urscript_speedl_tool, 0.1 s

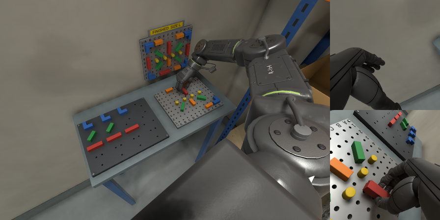R 92 557 544, 1 100 0, -88 1 -48, 10, tips 11 28 104, 20 50 105, 5 51 105, -9 36 47, -18 35 43. L -425 271 107, 0 100 0, 62 0 -78, 81, tips 13 10 103, 18 -89 104, 3 -90 105, -11 -90 102, -24 -88 86. Base. Head -38 53. Camera 1480, 0 80 60, 100 0 0

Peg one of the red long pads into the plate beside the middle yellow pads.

speedl(in_tool([-0.009, -0.003, 0.008, 0.00, 0.00, 0.00]), a=5) # right
rq_move(255) # right
set_thumb([0.000, 0.000, 0.000]) # right
set_index([0.000, 0.000, 0.000]) # right
set_middle([0.000, 0.000, 0.000]) # right
set_ring([0.000, 0.000, 0.000]) # right
set_little([0.000, 0.000, 0.000]) # right
speedl(in_tool([0.000, 0.000, 0.000, 0.00, 0.00, 0.00]), a=5) # left
rq_move(0) # left
set_thumb([0.000, 0.000, 0.000]) # left
set_index([0.000, 0.000, 0.000]) # left
set_middle([0.000, 0.000, 0.000]) # left
set_ring([0.000, 0.000, 0.000]) # left
set_little([0.000, 0.000, 0.000]) # left
set_base([0.000, 0.000, 0.00])
set_head([0.00, 0.00])
